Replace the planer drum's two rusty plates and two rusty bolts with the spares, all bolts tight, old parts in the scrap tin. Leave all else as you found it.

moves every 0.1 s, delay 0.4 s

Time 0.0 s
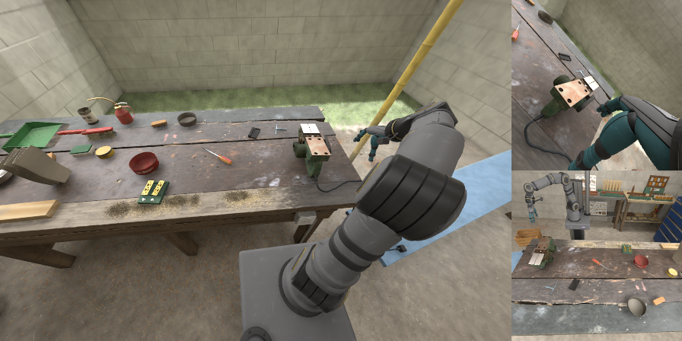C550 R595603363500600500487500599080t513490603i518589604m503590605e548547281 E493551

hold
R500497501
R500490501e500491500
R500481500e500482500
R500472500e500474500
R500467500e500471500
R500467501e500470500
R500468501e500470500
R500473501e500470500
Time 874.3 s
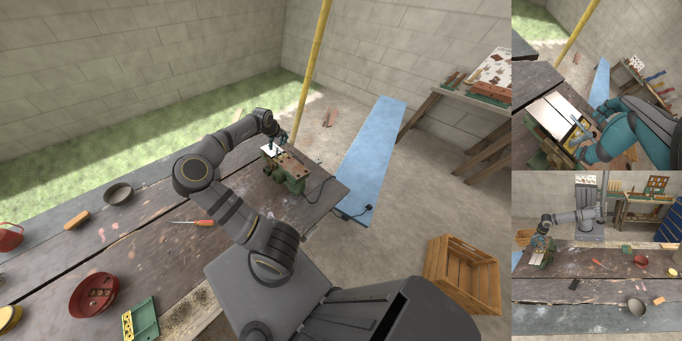C551 R523632395498600499574502568053t512507605i520572605m505572605e463581312 E462552

R500492500504414500500
R501493501504413501500
R502496500502413502500e529531556
R503499499500415502500e526539558
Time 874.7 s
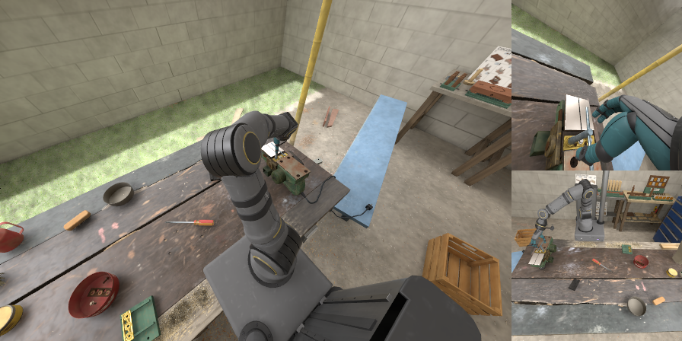C551 R523633393500600496499504600053t512507605i520572605m505572605e489554306 E462552

R503504497499434502500
R502510497499458502500
R501515497499480502500
R500518498499493501500
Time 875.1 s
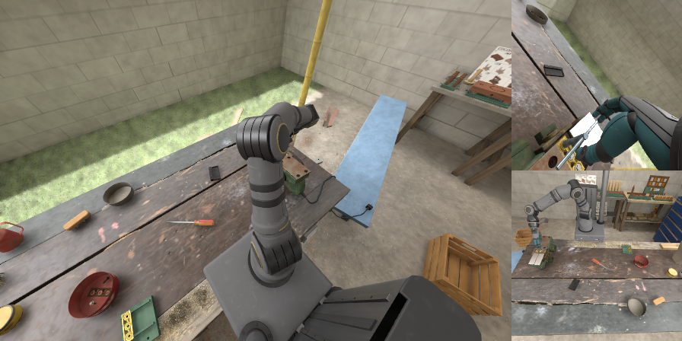C551 R523631394502600500421502562053t512507605i520572605m505572605e504555316 E462552

R500515500499508501500
R499510500499522501500
R499504501500533500500
R499501500500540500500
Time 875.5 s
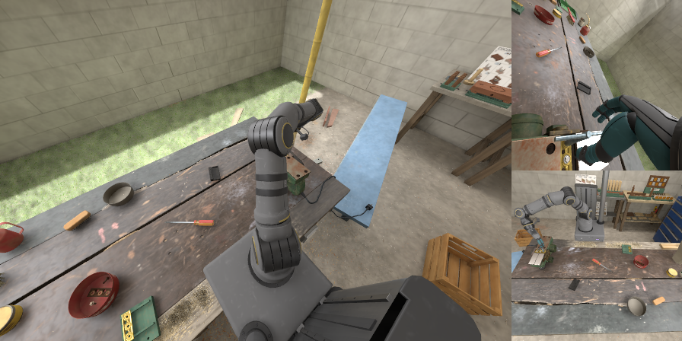C551 R524633393501600501402500520053t512507605i520572605m505572605e508564328 E462552

R498500501500552500500e481475467
R498500501500565500500
R498500501500576500500
R499500501500582500500e470479453
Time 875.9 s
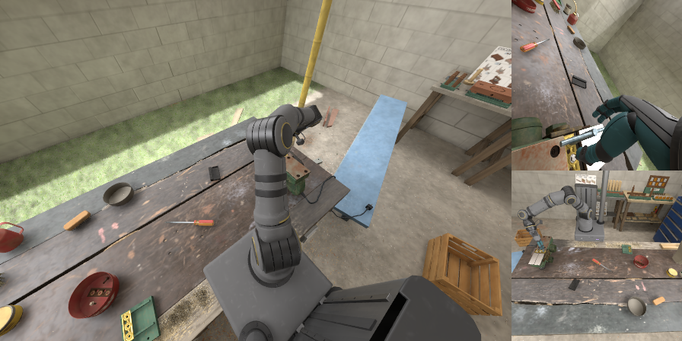C551 R523637393500600500408500539053t512507605i520572605m505572605e508563326 E462552

R500501501500583500500
R501501502501581500500e427519480
R501498504502579499500
R500495505503578498500
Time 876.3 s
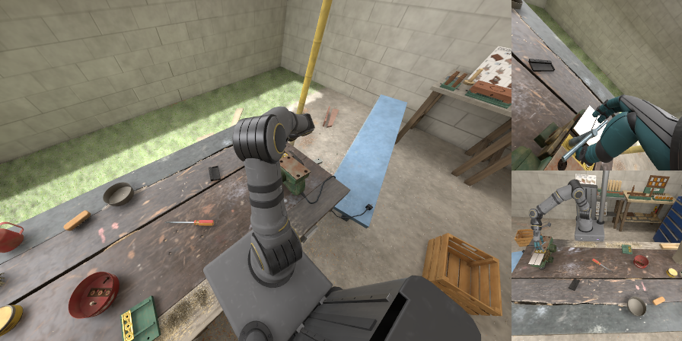C551 R523637394500600499452501588053t512507605i520572605m505572605e502555316 E462552

R499492506503579497500
R499493505502581497500
R500497503501584497500
R502500501500586497500e499576546
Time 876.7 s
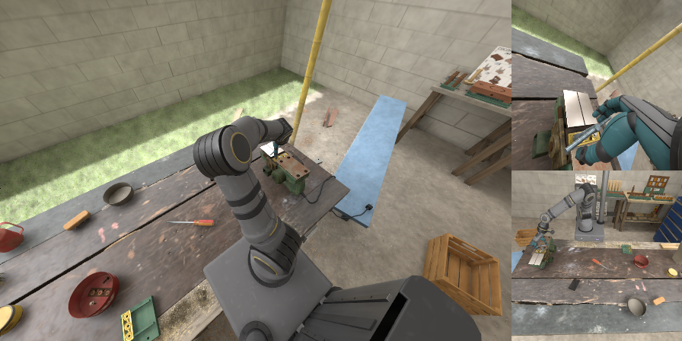C551 R523638393498600497534504594053t512507605i520572605m505572605e485557308 E462552

R503502500499587497500
R504502499498588498500
R504501498498576498500
R504500497498553498500
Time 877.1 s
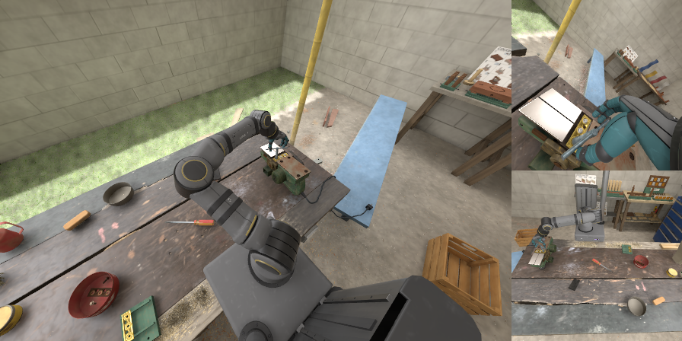C551 R523636395497600500592503539053t512507605i520572605m505572605e462585314 E462552

R502499497498517499500e513505511
R499499499499477500500
R498496500500446500500
R497493500500426500500e454480449
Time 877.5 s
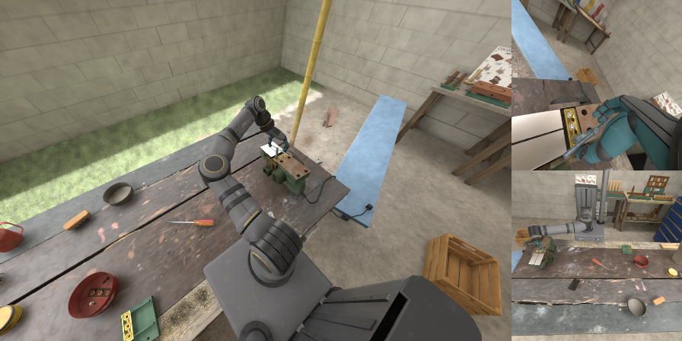C551 R524637395499600501589501455053t512507605i520572605m505572605e470598329 E462552

R497490499500418499500e462466445
R498489498500415498500e479447446
R499488497500415498500e503425451
R500490496501416498500e534405457
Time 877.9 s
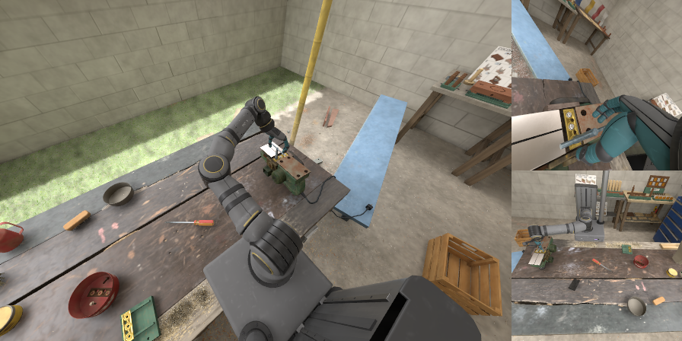C551 R524636395499600501596501473053t512507605i520572605m505572605e470599329 E462552

R501493496501417498500
R501497496501418498500
R500498497501418499500e608427487
R500496498502417499500
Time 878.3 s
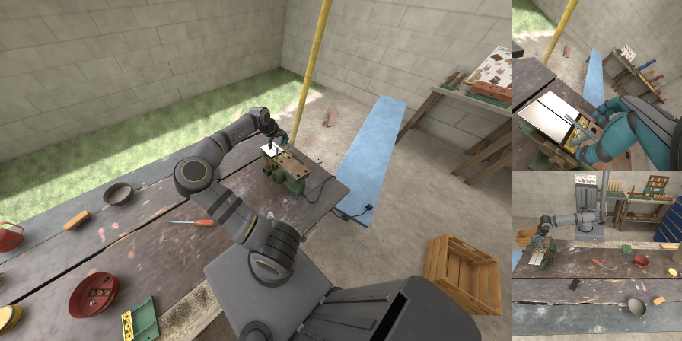C551 R523633395498600499582502557053t512507605i520572605m505572605e462585314 E462552

R500492500504415500500e566487520
R500491501504414501500e544509537
R501493500503413502500e532524550
R502497499501413502500e529535557
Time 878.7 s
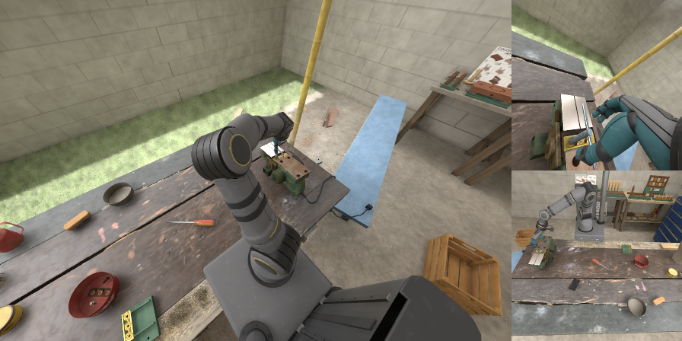C551 R523633393499600496512504599053t512507605i520572605m505572605e485556306 E462552

R503501498500421502500
R503507497499443502500
R502512498
R501516498499486502500
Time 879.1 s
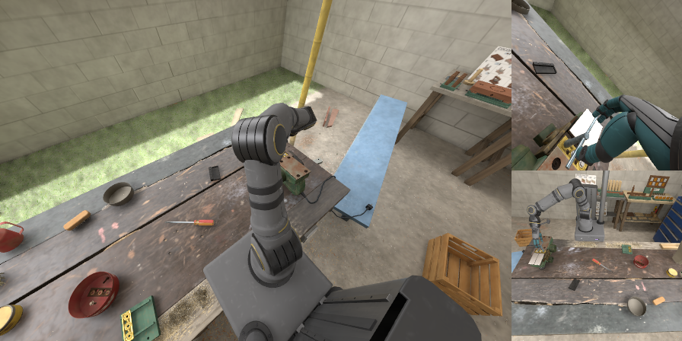C551 R523631394502600500430502572053t512507605i520572605m505572605e502554314 E462552

R501517499
hold
R500507500
hold
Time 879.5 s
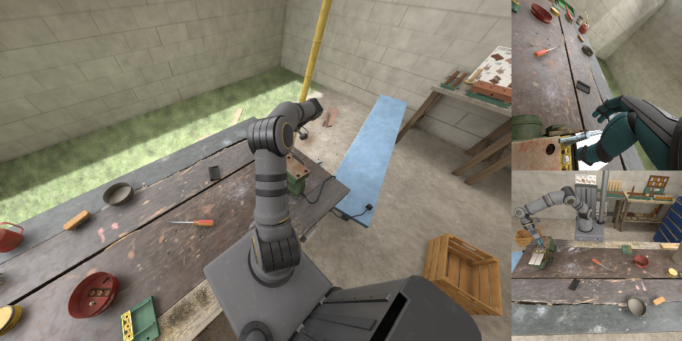C551 R523633393501600500402501521053t512507605i520572605m505572605e508564327 E462552

hold
hold
R499500501500525500500
R498500501500550500500e482474471
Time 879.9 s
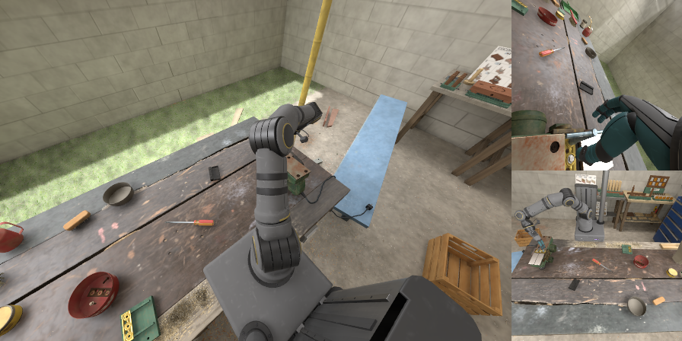C551 R524636393500600500402500518053t512507605i520572605m505572605e509566329 E462552

R497499502500571500500
R498499501500581500500
R499500501500584500500
R500501500500585500500e468479452
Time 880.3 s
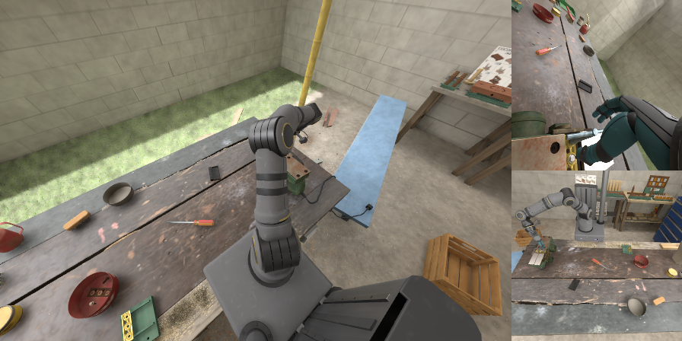C551 R523637393500600500404500528053t512507605i520572605m505572605e509565328 E462552

R500501500500584500500
R500501502501582500500e421524483
R500498504503580499500
R500494506503578497500
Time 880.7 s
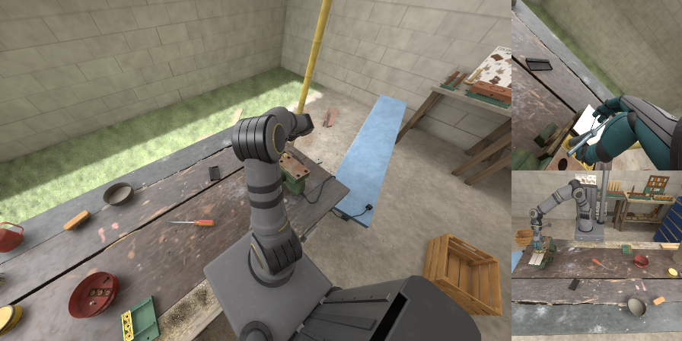C551 R523637394500600499455501589053t512507605i520572605m505572605e502555315 E462552

R499492506503579496500
R499494505502581497500
R500497503501584497500e475591537
R502500501500586497500
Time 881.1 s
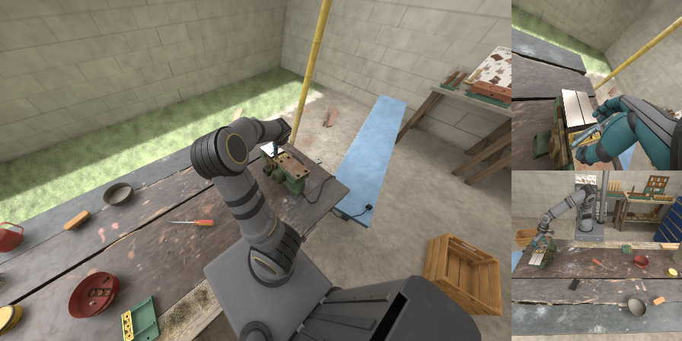C551 R523639393498600497538504593053t512507605i520572605m505572605e483558308 E462552

R504501500499587497500
R504502498499587498500e547533559
R504501497498572498500
R503501497498548498500
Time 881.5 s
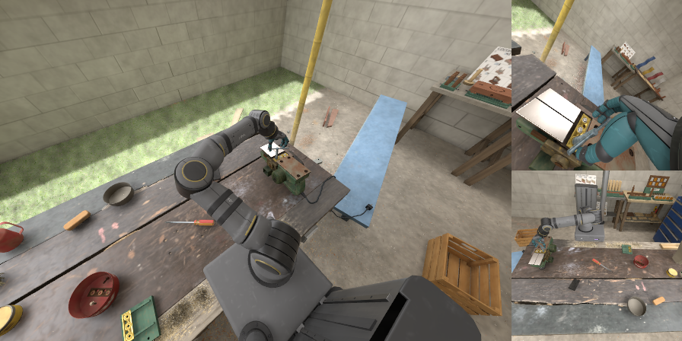C551 R523636395497600500594503535053t512507605i520572605m505572605e462586314 E462552

R502500498498517499500
R500499499499490500500
R499498500499472500500
R499498500500462500500
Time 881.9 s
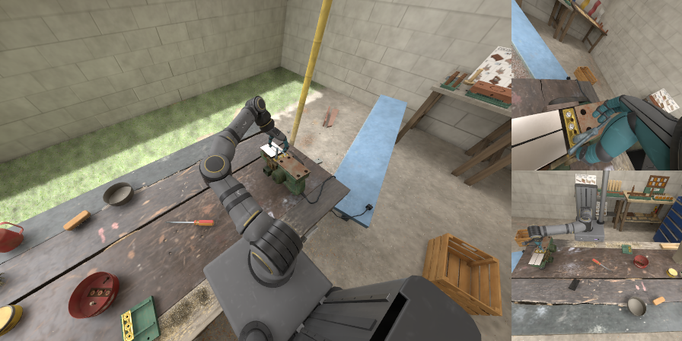C551 R524637395500600501588501453053t512507605i520572605m505572605e471599330 E462552

R498496500500450500500e466490466
R498493500500437500500e465481457
R498490500500426500500
R498488499500419499500
